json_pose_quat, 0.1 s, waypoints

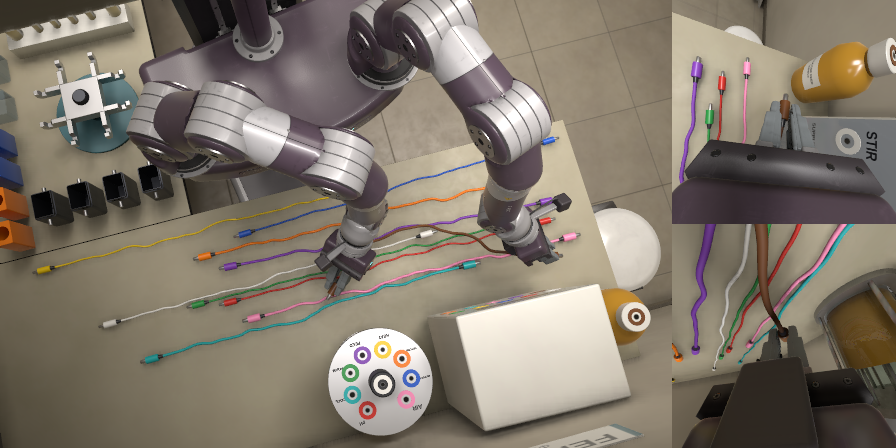R 382 -49 75, 42 -47 -78, 84 52 14, 14. L 502 359 145, 49 47 -73, 87 -27 40, 14. Base. Camera 438 -78 1343, -13 6 -99, 41 91 0
{"right": {"position": [0.382, -0.049, 0.075], "rotation": [0.317, 0.478, 0.813, -0.103], "gripper": 0.014}, "left": {"position": [0.502, 0.359, 0.145], "rotation": [0.024, -0.710, -0.603, -0.364], "gripper": 0.014}, "base": [0.000, 0.000, 0.000]}

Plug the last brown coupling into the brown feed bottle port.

{"right": {"position": [0.380, -0.013, 0.080], "rotation": [0.323, 0.455, 0.827, -0.065], "gripper": 0.000}, "left": {"position": [0.496, 0.371, 0.169], "rotation": [-0.025, -0.678, -0.650, -0.343], "gripper": 0.000}, "base": [0.001, -0.001, 0.000]}
